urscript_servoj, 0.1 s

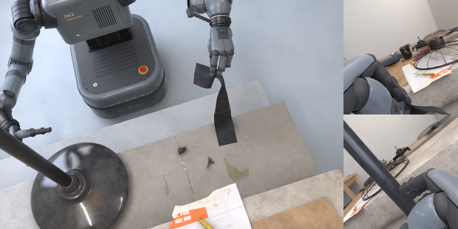R joints -8 30 18 129 77 -47 49, 542 -269 222, 35 92 -18, 94 -34 9, 96, tips 17 -13 122, 29 106 124, 6 107 125, -18 107 121. L joints -1 70 29 130 72 -58 34, 541 341 350, 45 -31 -84, -87 3 -48, 0, tips 15 -40 124, 24 -50 125, 6 -47 124, -14 -43 56. Torso joints 152. Camera 1102 163 1302, -44 1 -90, 27 95 -12
servoj([-0.1346, 0.5195, 0.3219, 2.2551, 1.3381, -0.8286, 0.8560]) # right
rq_move(0) # right
set_thumb([0.017, -0.013, 0.122]) # right
set_index([0.029, 0.106, 0.124]) # right
set_middle([0.006, 0.107, 0.125]) # right
set_ring([-0.018, 0.107, 0.121]) # right
servoj([-0.0220, 1.2256, 0.5103, 2.2666, 1.2506, -1.0210, 0.5899]) # left
rq_move(255) # left
set_thumb([0.015, -0.040, 0.124]) # left
set_index([0.024, -0.050, 0.125]) # left
set_middle([0.006, -0.047, 0.124]) # left
set_ring([-0.014, -0.043, 0.056]) # left
set_torso([0.152])

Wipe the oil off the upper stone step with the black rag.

servoj([0.0431, 1.2438, 0.3242, 2.2127, 1.1052, -0.9178, 0.6769]) # left
set_thumb([0.021, -0.071, 0.109]) # left
set_index([0.023, -0.031, 0.116]) # left
set_middle([0.006, -0.034, 0.116]) # left
set_ring([-0.013, -0.043, 0.056]) # left
